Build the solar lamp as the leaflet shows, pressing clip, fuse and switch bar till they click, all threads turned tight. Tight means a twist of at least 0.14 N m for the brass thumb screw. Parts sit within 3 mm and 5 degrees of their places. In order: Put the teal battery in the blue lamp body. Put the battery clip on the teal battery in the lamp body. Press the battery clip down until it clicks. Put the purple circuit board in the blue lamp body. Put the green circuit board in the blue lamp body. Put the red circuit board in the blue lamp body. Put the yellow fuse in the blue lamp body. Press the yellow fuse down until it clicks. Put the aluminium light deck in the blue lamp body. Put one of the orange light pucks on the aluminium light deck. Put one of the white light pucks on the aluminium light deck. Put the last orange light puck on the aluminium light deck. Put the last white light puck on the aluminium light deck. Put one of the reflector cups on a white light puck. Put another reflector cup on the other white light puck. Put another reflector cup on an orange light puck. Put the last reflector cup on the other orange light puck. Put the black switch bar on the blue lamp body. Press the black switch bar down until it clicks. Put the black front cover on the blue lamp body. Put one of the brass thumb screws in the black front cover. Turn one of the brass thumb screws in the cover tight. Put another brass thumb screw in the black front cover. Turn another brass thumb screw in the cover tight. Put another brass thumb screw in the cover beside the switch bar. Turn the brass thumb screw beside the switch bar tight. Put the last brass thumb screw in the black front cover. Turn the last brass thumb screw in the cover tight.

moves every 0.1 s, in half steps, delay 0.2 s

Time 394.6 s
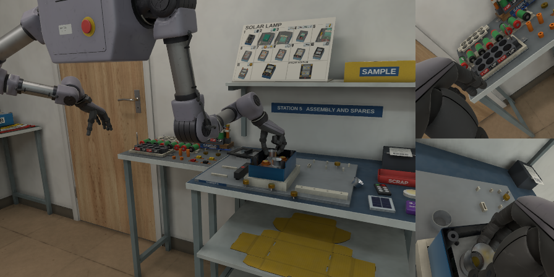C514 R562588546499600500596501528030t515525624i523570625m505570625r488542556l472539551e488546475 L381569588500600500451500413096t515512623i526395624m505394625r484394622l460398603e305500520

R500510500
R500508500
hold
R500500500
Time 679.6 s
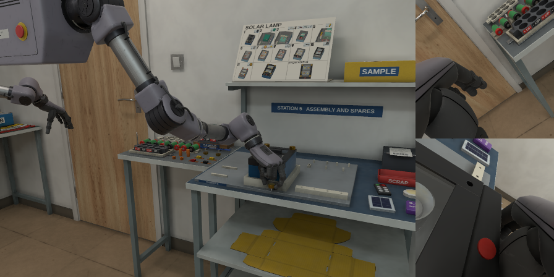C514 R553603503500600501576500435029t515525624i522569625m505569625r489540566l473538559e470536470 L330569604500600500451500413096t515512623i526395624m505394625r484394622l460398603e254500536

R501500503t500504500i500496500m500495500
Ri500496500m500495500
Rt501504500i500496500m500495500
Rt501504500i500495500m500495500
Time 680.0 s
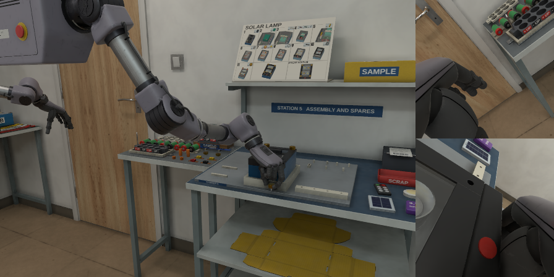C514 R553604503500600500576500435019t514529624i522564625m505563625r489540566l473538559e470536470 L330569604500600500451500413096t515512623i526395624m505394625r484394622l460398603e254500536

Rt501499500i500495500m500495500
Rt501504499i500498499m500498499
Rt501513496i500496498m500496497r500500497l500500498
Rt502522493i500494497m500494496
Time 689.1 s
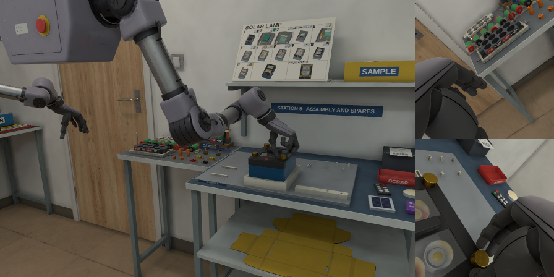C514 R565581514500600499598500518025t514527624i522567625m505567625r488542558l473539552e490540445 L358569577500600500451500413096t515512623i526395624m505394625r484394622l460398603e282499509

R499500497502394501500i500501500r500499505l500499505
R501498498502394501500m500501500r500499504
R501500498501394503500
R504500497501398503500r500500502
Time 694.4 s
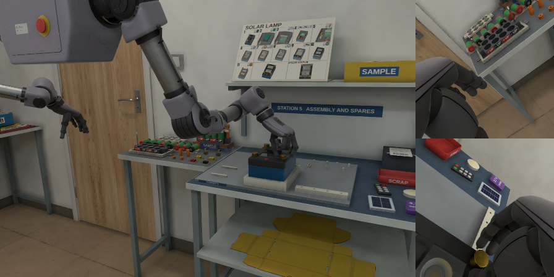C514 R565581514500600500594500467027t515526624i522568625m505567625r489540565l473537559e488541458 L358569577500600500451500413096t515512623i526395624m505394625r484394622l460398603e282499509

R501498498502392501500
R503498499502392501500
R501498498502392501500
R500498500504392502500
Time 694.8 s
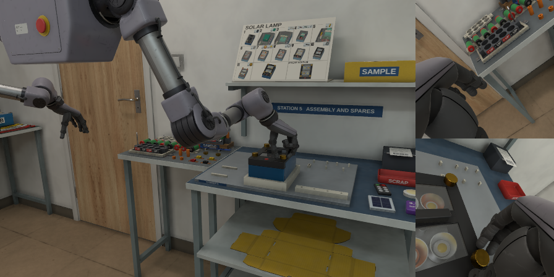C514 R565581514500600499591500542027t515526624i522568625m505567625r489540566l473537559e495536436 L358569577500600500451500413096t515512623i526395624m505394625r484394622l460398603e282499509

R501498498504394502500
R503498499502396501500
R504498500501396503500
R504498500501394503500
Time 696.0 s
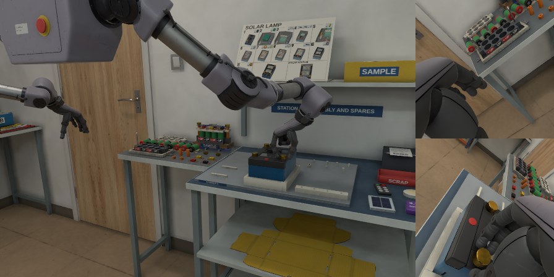C514 R566582513501600501411500545024t515527624i522567625m505566625r489540566l473537559e521515472 L358569577500600500451500413096t515512623i526395624m505394625r484394622l460398603e282500509

R499498497497514501500t500504500i500501500
R499500497498564499500
R498502495498594499500t500504500
R495500496501606503500t500504500
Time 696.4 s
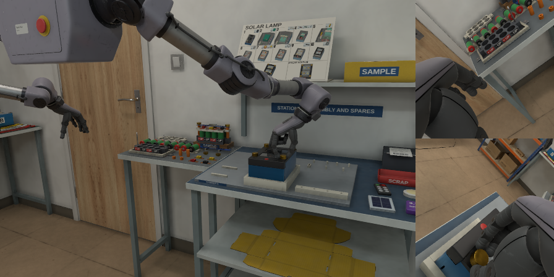C514 R566581514501600500405500530019t515532624i522567625m505566625r489540566l473537559e521515472 L358569578500600500451500413096t515512623i526395624m505394625r484394622l460398603e282500509

R496498500504606502500t501503499i500497500m500498500
R495496502504610502500t501509497i500494499m500495499r500501498l500500498
R495498502504608502500t502514494i499491497m500492497r500500497
R496500503504612502500t502515494l500500497
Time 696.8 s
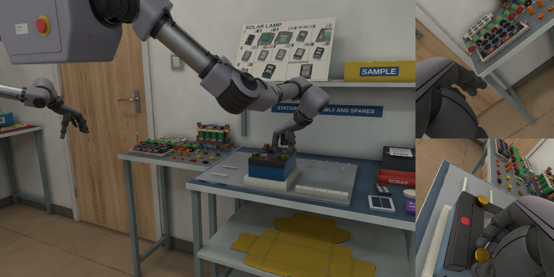C514 R566581513501600499448502586017t515534624i522567626m505566625r489540566l473537559e518520443 L358569577500600500451500413096t515512623i526395624m505394625r484394622l460398603e282499509

R496498503504608500500t502516495i499491498m500493498r500500497
R497496505503604499500t502515495i499491498r500500497l500500498
R497496505503606499500l500500498
R499498506503608499500t503515495r500500497l500500498
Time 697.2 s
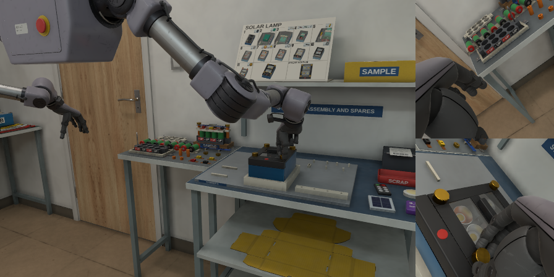C514 R565582513500600499521501598014t514535624i522565625m505564625r489540562l473537556e509523427 L358569577500600500451500413096t515512623i526395624m505394625r484394622l460398603e282500509

R502498505501610498500
R502498505501610498500r500501497l500501498
R503498504501608498500
R503498504499608497500
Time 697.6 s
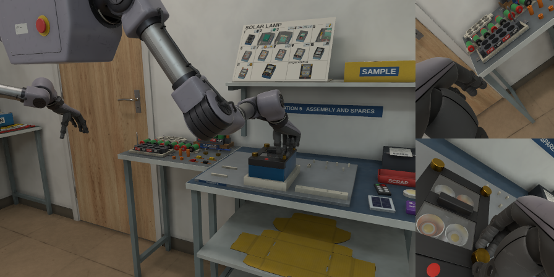C514 R565582513499600500582501557014t514535624i522565625m505563625r489540559l473537554e495536436 L358569577500600500451500413096t515512623i526395624m505394625r484394622l460398603e282500509

R503498504498610499500r500501499l500501498
R504498502498610499500
R504498502498608499500
R504496502497608501500r500501499l500501499
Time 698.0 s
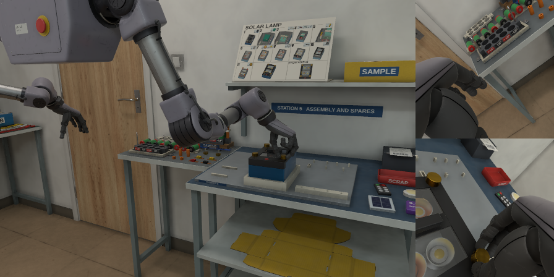C514 R565582514500600501599500484014t514535624i522564625m505563625r488541557l473539552e487541457 L357569577500600500451500413096t515512623i526395624m505394625r484394622l460398603e282500509

R504496500497610501500t501509498i500496499m500497499l500501500
R504498500497610501500t500501500i500499500m500499500r500499500l500500501
R503498499498590499500t500499500i500501500m500501500r500499501l500499501
R501498498498550499500
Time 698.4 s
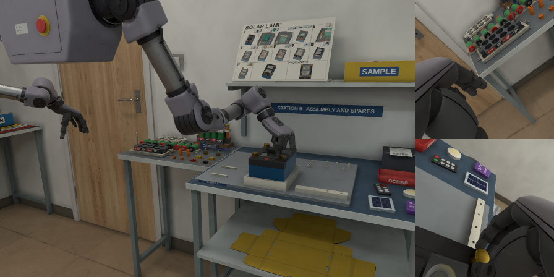C514 R565582514500600501561500420015t514534624i522564625m505563625r488543556l472540551e493535479 L358569577500600500451500413096t515512623i526395624m505394625r484394622l460398603e282500509

R499500497497496501500i500502500m500501500
R498500499499442502500t501500500m500502500
R498502499500408500500t501497499i500504500m500504500
R497502496500394500500
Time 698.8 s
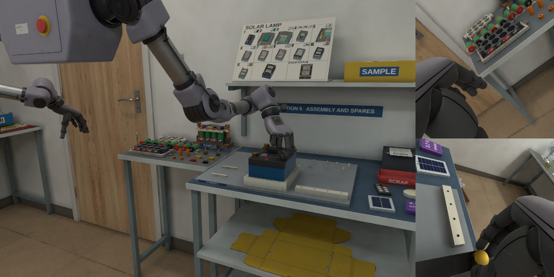C514 R566581514500600500542500409019t514532625i522566625m505565625r488542557l473539552e493534480 L358569577500600500451500413096t515512623i526395624m505394625r484394622l460398603e282500509

R499500497500392500500i500501500m500502500
R498498499500392500500t500497500r500499503l500499502
R498500499500390500500r500499505l500499505
R498500499502388501500t500498501r500499506
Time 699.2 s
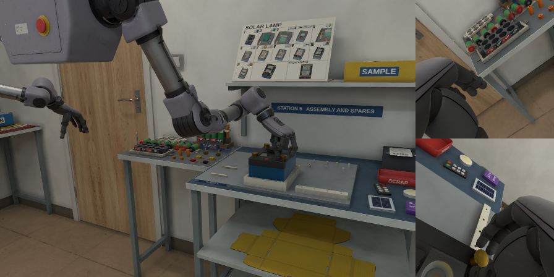C514 R565581514500600500591500459025t515529624i522569625m505568625r488542557l473539552e488541460 L358569577500600500451500413096t515512623i526395624m505394625r484394622l460398603e282499509

R501500498502388501500r500499506l500499505
R501498498503392499500t500499500l500500503
R498498499503412499500r500500503
R497498501502452501500l500500501
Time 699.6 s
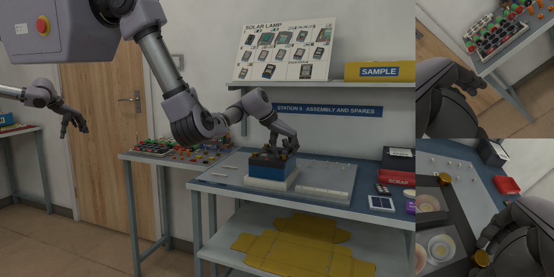C514 R565582513500600499594500535027t515526624i522568625m505568625r489540564l473537558e493537438 L358569577500600500451500413096t515512623i526395624m505394625r484394622l460398603e282499509

R499498502l500500501
R499500502502498501500
hold
hold
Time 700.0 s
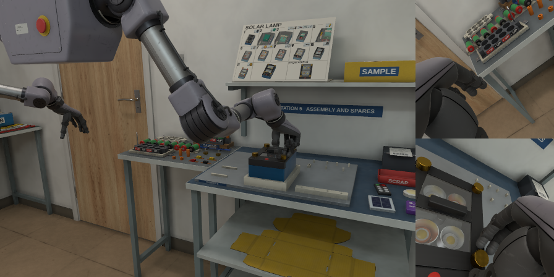C514 R565581514500600500579500562027t515526624i522568625m505568625r489540566l473538559e497534432 L358569577500600500451500413096t515512623i526395624m505394625r484394622l460398603e282500509

hold
R500502500500458500500
R500502500500414500500
R504498495500396500500
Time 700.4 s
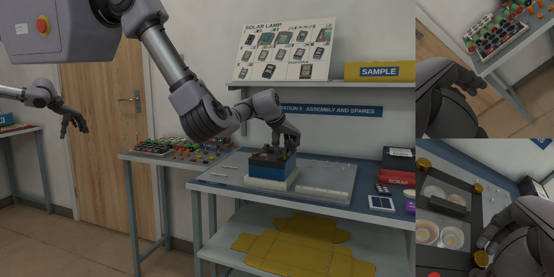C514 R565581514500600500577500563027t515526624i522568625m505568625r489540566l473538559e499532431 L358569577500600500451500413096t515512623i526395624m505394625r484394622l460398603e282500509

R504496497502394501500
R502498501501394503500
R502498501501394503500
R501496503502394501500
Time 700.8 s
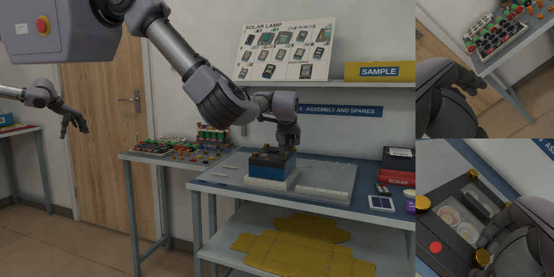C514 R565582513500600499516500599027t515526624i522568625m505568625r489540566l473538559e512521429 L358569577500600500451500413096t515512623i526395624m505394625r484394622l460398603e282500509

R501496503502390501500
R501498503500392500500
R500498504499392502500i500498500m500499500
R500498504499392502500t500504500i500495500m500495500
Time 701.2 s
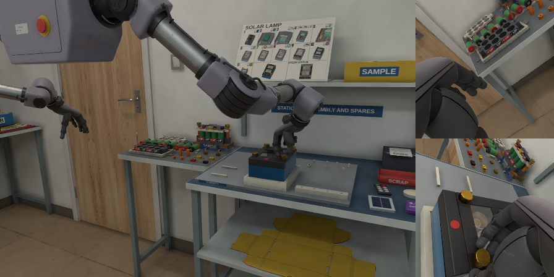C514 R566582513501600500445500584027t515526624i522568625m505568625r489540566l473538559e519520450 L358569577500600500451500413096t515512623i526395624m505394625r484394622l460398603e282500509

R500496504499396502500
R496496503497426501500i499494500m500495500
Rt500503500i500499499m500499500
R499500497497522501500t500503500m500501500
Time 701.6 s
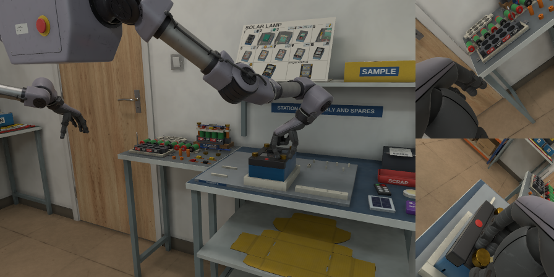C514 R566582514500600502404500527020t515529624i522565626m505564625r489540566l473538559e522512479 L358569578500600500451500413096t515512623i526395624m505394625r484394622l460398603e282500509

R501500498498570499500t500503500
R500500496498598499500t501502499i500496499m500498499
R495500497502606501500t501508498i499492499m500494498r500500498l500500498
R497498501504608502500t502513496i499489498m500490497r500500497
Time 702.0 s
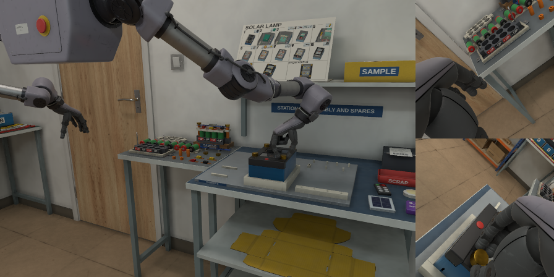C514 R566581513501600499413501549018t515532624i522565625m505564625r489540566l473538559e520518463 L358569577500600500451500413096t515512623i526395624m505394625r484394622l460398603e282499509

R497498501504610502500t501514496l500500497
R497500501502610501500t501514495r500500497
R498500499503610499500r500500497l500500498
R499498502503608499500t502514495l500500498
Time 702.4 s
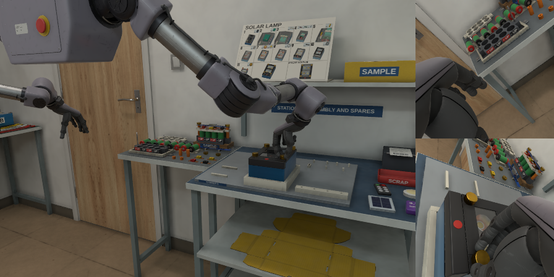C514 R565582513500600499470501595014t515533624i522562625m505562625r489540563l473538557e516520436 L358569577500600500451500413096t515512623i526395624m505394625r484394622l460398603e282499509

R499498502503604499500r500500497l500500498
R499498502503604499500l500500498
R499498502501608498500
R499498502501608498500i499491497r500501498l500501498
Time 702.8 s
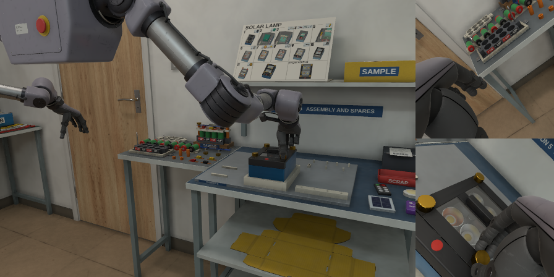C514 R565582513499600500543501590014t515533623i522562625m505562625r489540560l473538555e505527428 L358569577500600500451500413096t515512623i526395624m505394625r484394622l460398603e282500509

R501498503499610497500
R502498501499608497500
R502498501498608499500r500501498l500501499
R500498500498610499500
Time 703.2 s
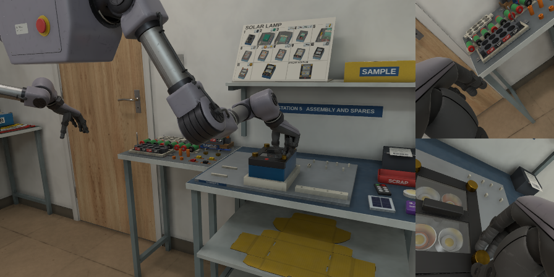C514 R565582514500600501593500537014t515533623i522562625m505562625r488541557l473539553e491539442 L358569577500600500451500413096t515512623i526395624m505394625r484394622l460398603e282500509

R500498500498608499500
R500498500498608499500r500501500l500501499
R502498501497608501500t501513496m500493497r500501500
R502498501497608501500t500506498i500496499m500497499
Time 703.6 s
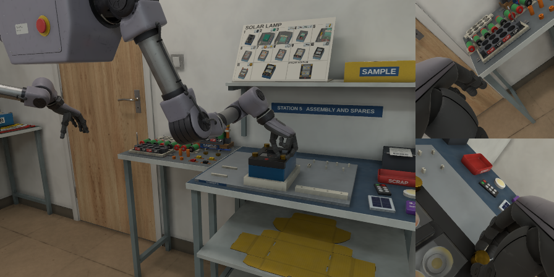C514 R565582514500600501593500462014t515533623i522562625m505562625r488542556l472539552e488541464 L358569577500600500451500413096t515512623i526395624m505394625r484394622l460398603e282500509

R500498500500606500500t500501500i500501500m500501500r500499500l500499501
R500498500500580500500t500499500r500499500
Ri500501500m500501500
R498500499499484502500t500499500
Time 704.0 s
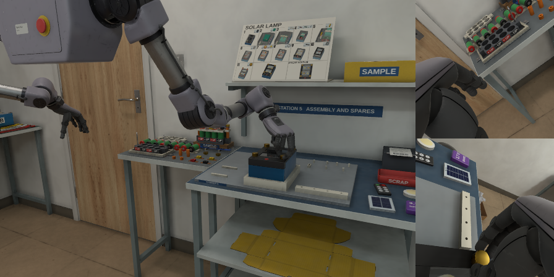C514 R566581514501600500541500409017t515532624i522563626m505563626r488542556l472540552e495533483 L358569577500600500451500413096t515512623i526395624m505394625r484394622l460398603e282500509

R498502499500434500500t500499500i500501500m500501500
R498502499500404500500t500496500i500504500m500504500
R496502498500392500500
R499500497500392500500t500498500r500500501
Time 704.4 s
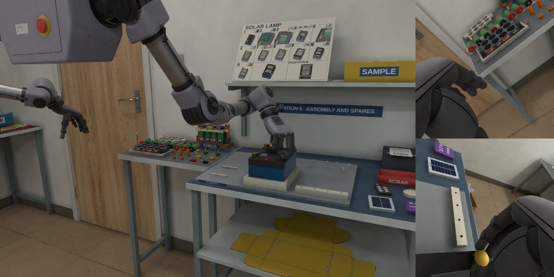C514 R566581514500600500559500419019t515531624i522565626m505565626r488542556l473539552e491537475 L358569577500600500451500413096t515512623i526395624m505394625r484394622l460398603e282500509

R501500498501392498500t500499501r500499505l500499504
R501498498501390498500r500499506l500499505
R498498499503390499500t500499501r500499505
R498498499502392501500t500499500r500499505l500499504
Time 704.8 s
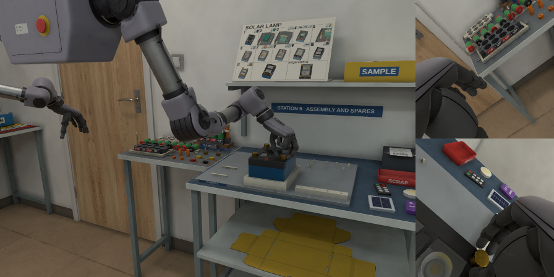C514 R565582514500600499598500482026t515527624i522568626m505568626r488541559l473538554e488541453 L358569577500600500451500413096t515512623i526395624m505394625r484394622l460398603e282499509

R500500500502392501500r500499504
R501500498502392501500
R501498498504392502500r500500502
R503498499504394502500
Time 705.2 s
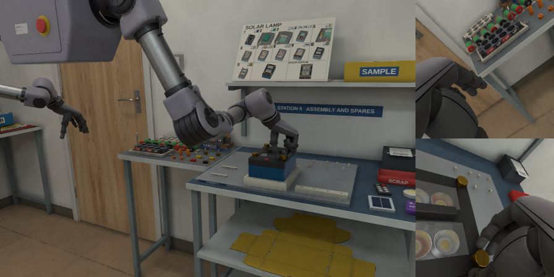C514 R565582514500600499583500555027t515526625i522568626m505568626r489540565l473537559e497534433 L358569577500600500451500413096t515512623i526395624m505394625r484394622l460398603e282499509

R503498499502396501500
R503498499502396501500
R503498499501396503500
R504496502501394503500
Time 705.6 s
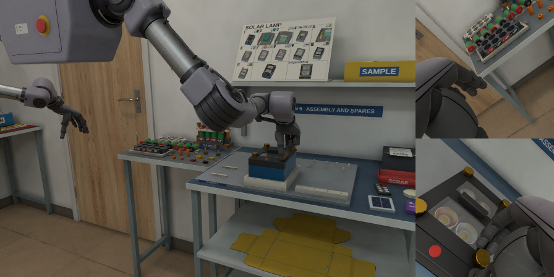C514 R565582513501600499523501597027t515526624i522568626m505568626r489540566l473537559e511522428 L358569577500600500451500413096t515512623i526395624m505394625r484394622l460398603e282500509

R503496504501392503500
R501496503501392503500
R501498503501390503500
R501498503499392502500t500504500i500495500m500496500
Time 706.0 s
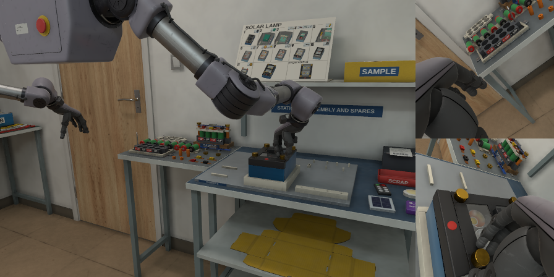C514 R566582513501600500451501587027t515526624i522568626m505568626r489540566l473537559e519520448 L358569577500600500451500413096t515512623i526395624m505394625r484394622l460398603e282500509

R500498504497396501500t500505500i499494500m500494500
R496496503497414501500t500505500i499494500
R496496503496454503500t500505500i500499499m500494499
R499498497497484501500t500505500i500500499m500494499
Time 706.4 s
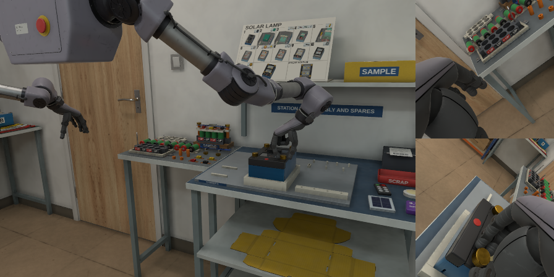C514 R566582514500600501405500531020t515530624i522565626m505564626r489540566l473537559e521513477 L358569577500600500451500413096t515512623i526395624m505394625r484394622l460398603e282500509

Rt500500499m500497500
R498500499t501505498i499493499m500497498r500500499
Rt501511496i499491498m500494497r500500497l500500498
Ri499493499m500495497
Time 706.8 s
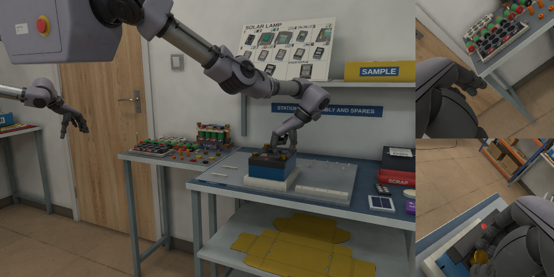C514 R566581514500600501402500519017t515531625i522565625m505561626r489540566l473537559e522510481 L358569577500600500451500413096t515512623i526395624m505394625r484394622l460398603e282500509

Rt501513497i499494499m500495498r500500497l500500497
Rr500500497
Rt502512497i499493498l500500498
R501500498500504500500r500500497l500500498
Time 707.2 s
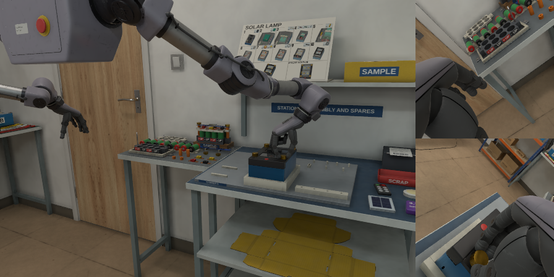C514 R566581514500600500402500519015t514532624i522562626m505561625r489540563l473537557e522511481 L358569577500600500451500413096t515512623i526395624m505394625r484394622l460398603e282500509

R501500498500536500500
R502502496500574500500r500501497l500501498
R500500496500598500500t501513496i499492498m500494498r500501497l500501498
R499500497500606500500t502514495i499491497m500493497l500501498
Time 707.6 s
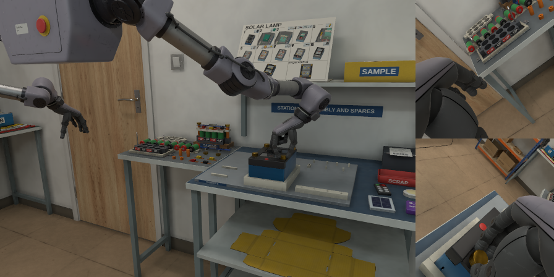C514 R566581514500600500406500535014t515532624i522563626m505560625r489540559l473537554e521516470 L358569578500600500451500413096t515512623i526395624m505394625r484394622l460398603e282500509

R496500498502610501500t502516495i499490497m500492497r500501498l500501498
R496500498503608499500
R496500498503610499500t503516495r500502499l500501499
R496500498503608499500l500501499
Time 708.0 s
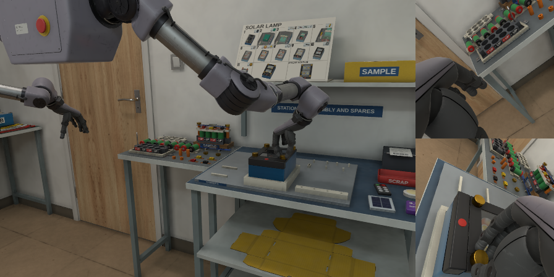C514 R566581513500600499455501589014t514533624i522562626m505560625r488541556l473539552e517520441 L358569577500600500451500413096t515512623i526395624m505394625r484394622l460398603e282499509

R496500500503608499500
R497500501503604499500
R496500503503604499500
R496500503503608499500
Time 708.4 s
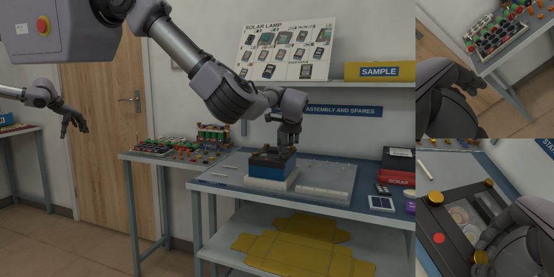C514 R566581513500600499527501596014t514533624i522563626m505560625r488543556l472540551e508524427 L358569577500600500451500413096t515512623i526395624m505394625r484394622l460398603e282500509

R496500503501608498500
R498500504500608500500
R498500504498610499500
R500500504498610499500
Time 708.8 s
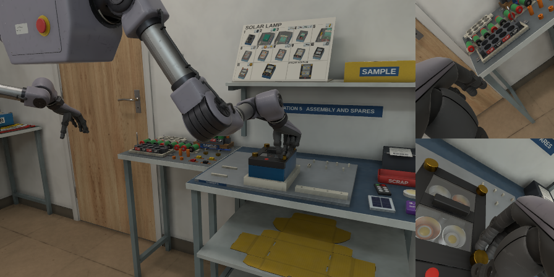C514 R565581513500600500585500553014t514533624i522563626m505560625r488543556l472540551e494536437 L358569577500600500451500413096t515512623i526395624m505394625r484394622l460398603e282500509

R500500504498608499500
R500498504498608499500
R500498504498608499500
R501500503498608499500t503515495m500494497l500501500
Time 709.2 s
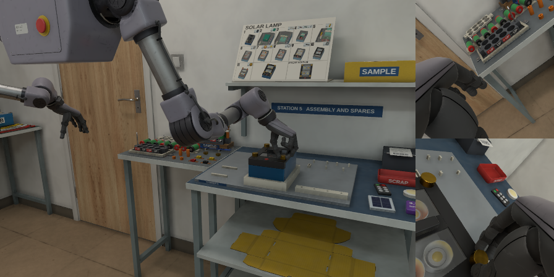C514 R565582514500600501598500478014t514533624i522562626m505560625r488543556l472540551e488541459 L358569577500600500451500413096t515512623i526395624m505394625r484394622l460398603e282500509

R503500504498610499500t501507498i500496499m500497499
R503498504498606499500t500499500i500501500m500501500l500499500
R501498503497578501500l500499500
Ri500501500m500501500
